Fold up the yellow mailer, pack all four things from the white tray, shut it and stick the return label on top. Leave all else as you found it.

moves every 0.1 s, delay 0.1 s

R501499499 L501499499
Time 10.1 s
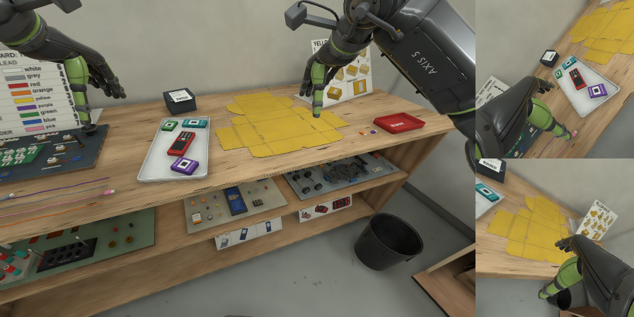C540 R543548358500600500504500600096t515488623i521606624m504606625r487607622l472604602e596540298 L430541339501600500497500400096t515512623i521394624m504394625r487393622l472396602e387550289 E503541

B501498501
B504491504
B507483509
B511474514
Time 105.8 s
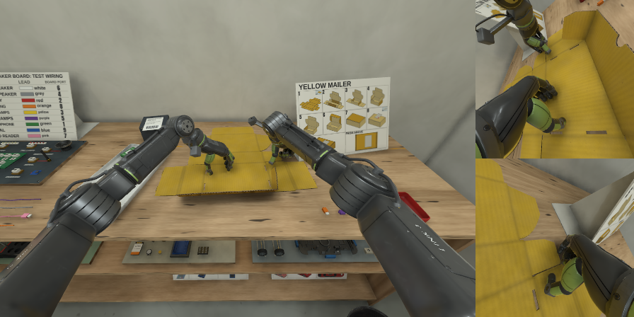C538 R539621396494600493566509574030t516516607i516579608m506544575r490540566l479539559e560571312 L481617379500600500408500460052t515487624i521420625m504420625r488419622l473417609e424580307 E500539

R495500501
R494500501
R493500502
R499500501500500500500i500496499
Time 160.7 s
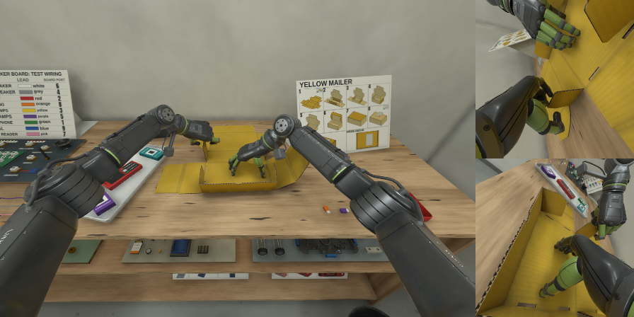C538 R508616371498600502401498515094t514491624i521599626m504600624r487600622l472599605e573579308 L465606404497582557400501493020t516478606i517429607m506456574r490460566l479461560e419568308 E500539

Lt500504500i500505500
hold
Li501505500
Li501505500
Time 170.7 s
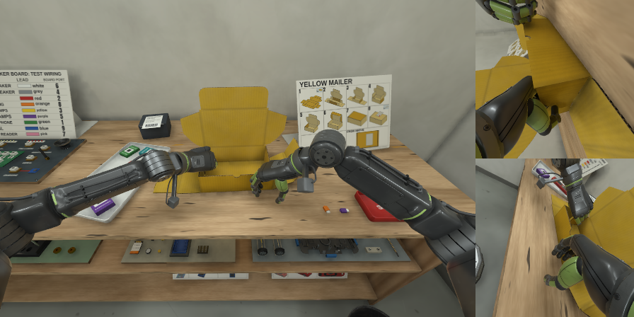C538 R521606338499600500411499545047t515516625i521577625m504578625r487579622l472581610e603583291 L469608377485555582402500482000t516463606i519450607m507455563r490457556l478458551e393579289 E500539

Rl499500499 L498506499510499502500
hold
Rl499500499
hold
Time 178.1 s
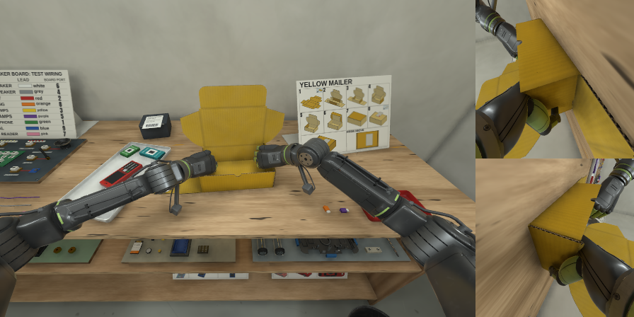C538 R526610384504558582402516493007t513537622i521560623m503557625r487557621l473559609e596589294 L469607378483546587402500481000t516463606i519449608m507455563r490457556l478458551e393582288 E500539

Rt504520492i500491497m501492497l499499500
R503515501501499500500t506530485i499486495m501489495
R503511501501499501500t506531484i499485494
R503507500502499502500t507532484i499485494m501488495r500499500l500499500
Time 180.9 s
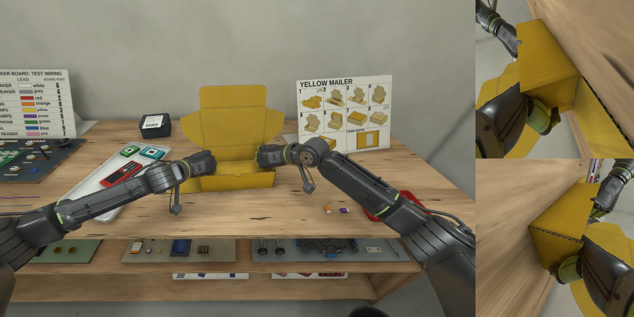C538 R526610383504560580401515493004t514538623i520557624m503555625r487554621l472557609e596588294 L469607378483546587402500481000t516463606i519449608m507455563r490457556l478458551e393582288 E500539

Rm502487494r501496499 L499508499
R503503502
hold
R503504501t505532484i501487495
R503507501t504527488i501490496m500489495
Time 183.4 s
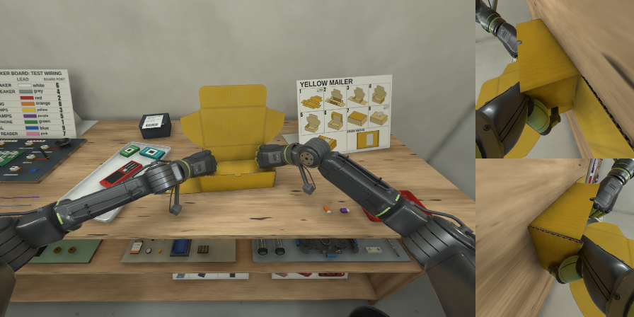C538 R526610383503559581401515493003t515537623i521556624m506555626r488553621l472554609e596589294 L469607377483546587402500481000t516463606i519449608m507455563r490457556l478458551e393582288 E500539

R503508501t504530486i499487495m498488494r500496498
R503512500502499500500t503526489i499489496m498489495r500497499
R503515500502499498500t502523490i499491496m499490495
R503518501502498498500t503521491i500492497m501491496r500498499
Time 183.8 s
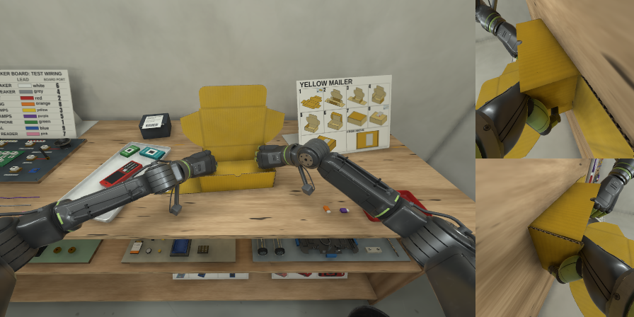C538 R526610384504558581401516494004t514537624i520556624m503555626r487553621l472554609e596589294 L469607378483546587402500481000t516463606i519449608m507455563r490457556l478458551e393582288 E500539

R504520501502498498500t503519492i500493497m501492496
R504522501t503518493i500494498m501492497 L500508500
hold
R504522501502499499500t503517494i500495498
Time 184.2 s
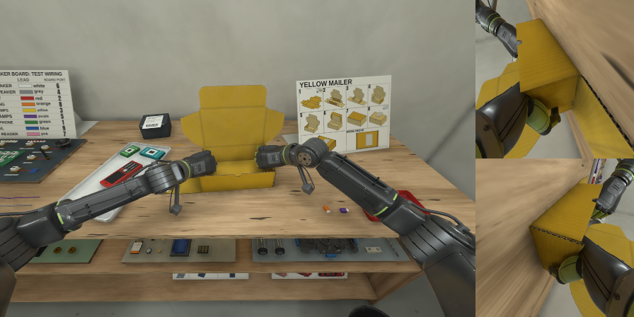C538 R526610384504558581402518493004t514536623i520557624m504555626r487553621l472554609e596589295 L469607378483546587402500481000t516463606i519449608m507455563r490457556l478458551e393583288 E500539

Rm500493497 L500509500
R504523501t503516494
hold
Rt503516495
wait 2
R504515502503499501500t505526489i500490496m501491495r501498499
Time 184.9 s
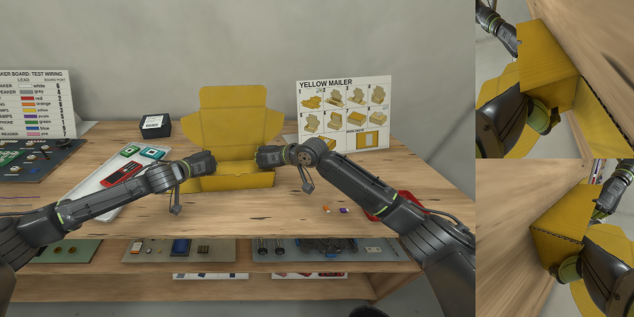C538 R526610384504559581402518492005t513536624i520557624m503554626r487553621l472554609e596588295 L469607378483546587402500481000t516463606i519449608m507455563r490457556l478458551e393583288 E500539

R504508502503499503500t507536481i500484493m501487494r501497499
R504503502503500504500t507537480
R504500502m502487494l500499500
R504499501503499502500i497484493r500496498 L499508500
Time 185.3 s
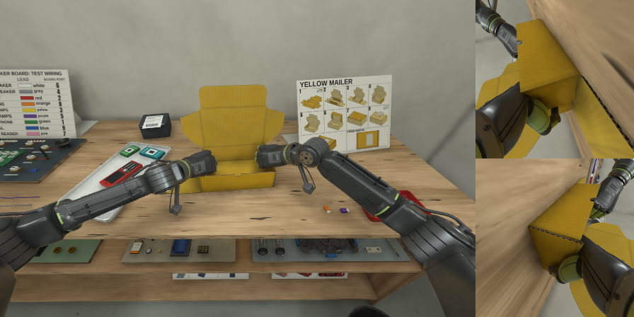C538 R526610383503559580401515493003t515537623i523556624m502555626r488553621l472554609e596589294 L469607377483546587402500481000t516463606i519449608m507455563r490457556l478458551e393582288 E500539

R503499501m502486493
hold
hold
R502504501503499500500t504533484i500485494
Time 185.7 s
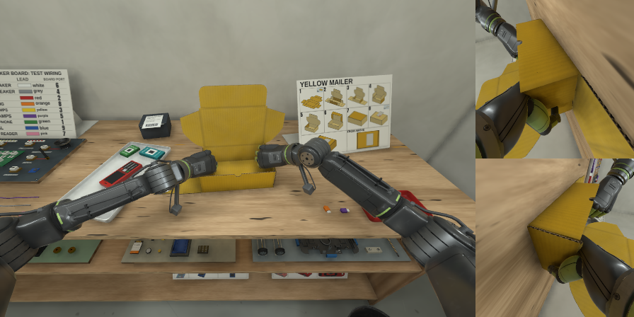C538 R526610383503559581401515493003t515537623i520556624m503555626r487553621l472553609e596589293 L469607377483546587402500481000t516463606i519449608m507455563r490457556l478458551e393582287 E500539

R502509501503499499500t503530485i500486494m502487493 L499507499
R502513500502499499500t503529486i500487495m502488494
R502517501502499498500t503528487i500488495
R503520501502499498500t504528487m500489495r501497499 L500508500
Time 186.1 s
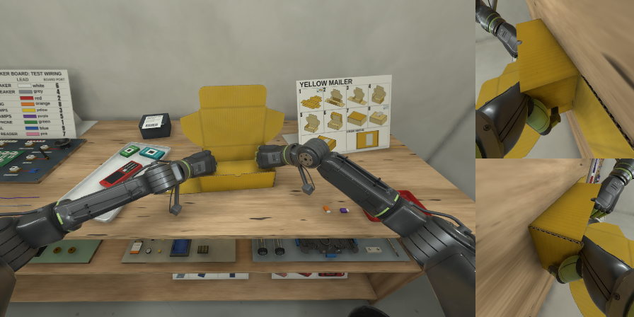C538 R526610384504558581402516493003t515537623i520556624m504555626r487553621l472553609e596589294 L469607378483546587402500481000t516463606i519449608m507455563r490457556l478458551e393582288 E500539

R503523501502499498500i500489496r501498499 L500508500
R503525501t504527488
R503526501
L500509500
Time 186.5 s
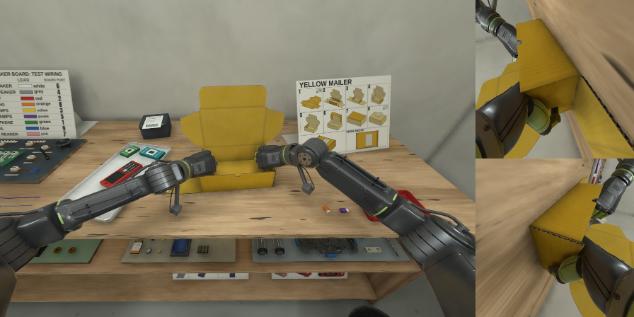C538 R526610384504558581402518492004t514537624i521556624m503554626r488553621l472553609e595589295 L469608378483546587402500481000t516463606i519449608m507455563r490457556l478458551e393583288 E500539

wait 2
Rt503521492i500493497m502492496r500499500
R503526501t503517494i500495498m502493497r499500500
R503526501503499498500t503514495i500497498m501494497
R503527501503499497500t502512496i500498499
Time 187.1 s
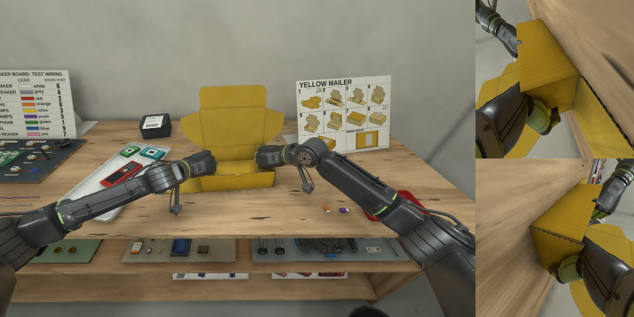C538 R526610384504558581402518492004t514536624i521556624m504554626r488553621l472553609e595589295 L469607378483546587402500481000t516463606i519449608m507455563r490457556l478458551e393583289 E500539

R502527501t502511497i500498500m500495498r501500500
R502527501t502510497i500498500m501495498
R502527501503500499500t503509498i500499500
Rt503509498r500501500
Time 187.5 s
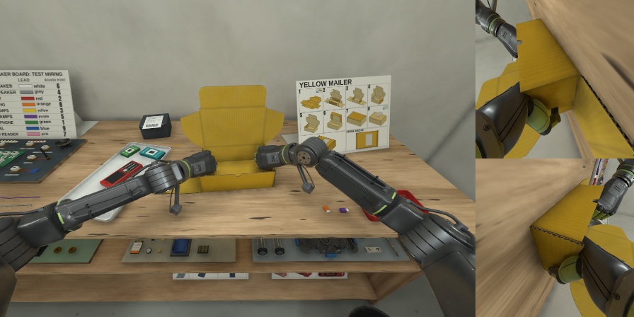C538 R525611384505559580402519491006t513535624i521557624m503554626r488553621l472553609e595588296 L469607378483546587402500481000t516463606i519449608m507455563r490457556l478458551e393583289 E500539

Rt503508498
hold
hold
R503518501505500502500t503512496i500497499
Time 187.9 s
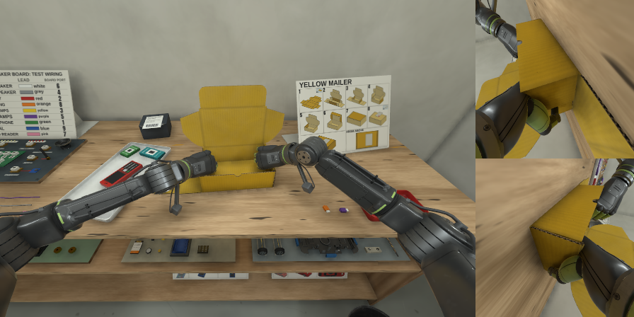C538 R525611384504560580402519491006t513535624i521557624m504554626r488554621l472553609e595588296 L469607378483546587402500481000t516463606i519449608m507455563r490457556l478458551e393583289 E500539

R503510500505500505500t503514496i500496499m501494498
R503503501505501507500t503515495
R503497501505500508500
R503495501505499508500m500493497
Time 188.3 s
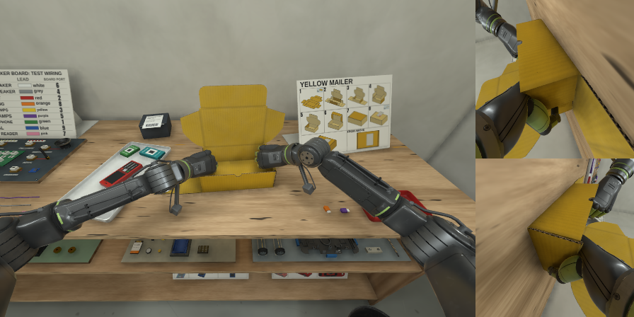C538 R526610383502561579401512493005t514535624i521556624m505555627r488554621l472553609e596589294 L469607377484546587402500481000t516463606i519449608m507455563r490457556l478458551e393582287 E500539

R502494501504499507500 L498508499
hold
Rt498514495
L499507499
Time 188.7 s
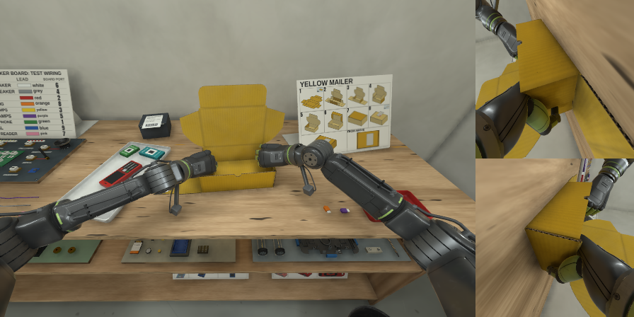C538 R526609383498560580400506493005t517536624i521556624m504555627r488555621l473553609e597590292 L469607377483546587402500481000t516463606i519449608m507455563r490457556l478458551e393582287 E500539

hold
hold
R502501499t497513495m500492496r500498499l501500500
R502505500
R502510500
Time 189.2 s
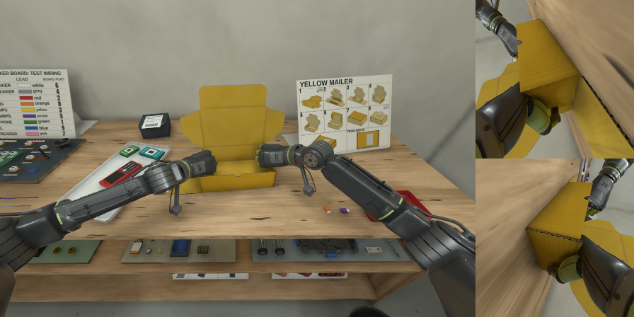C538 R526610383498559581400506494005t516535624i521556624m503555627r488555621l473554609e597590292 L469607377483546587402500481000t516463606i519449608m507455563r490457556l478458551e393582287 E500539

R503514500t496514495l499500500
R503518501
R503521501t501515495m501494497r500499500
R503523501 L500508500
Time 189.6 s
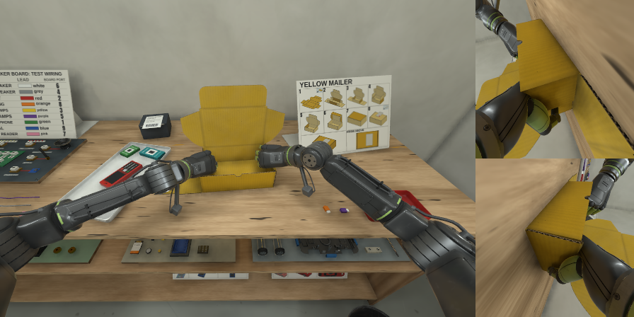C538 R526610384499560580400505494005t514535624i521555624m503554626r487554621l472554609e597591293 L469607378483546587402500481000t516463606i519449608m507455563r490457556l478458551e393583288 E500539

R504525501
R504527501
R504528501 L500509501
hold
hold
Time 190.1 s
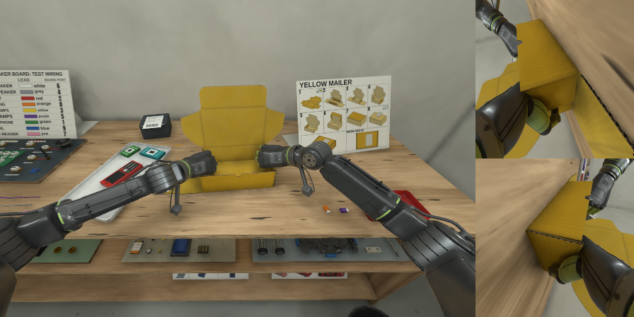C538 R526610384499561580400505495005t514535624i521555624m504555626r487555621l472554609e597591293 L469608378483546587402500481000t516463606i519449608m507455563r490457556l478458551e394583289 E500539

R503523501t501507498i500499499m500497498r500499500
R503519501t501500500i500499500m500499500r500499500
R503514501t500499500i500501500m500501500r500501500l500501500
R503509501
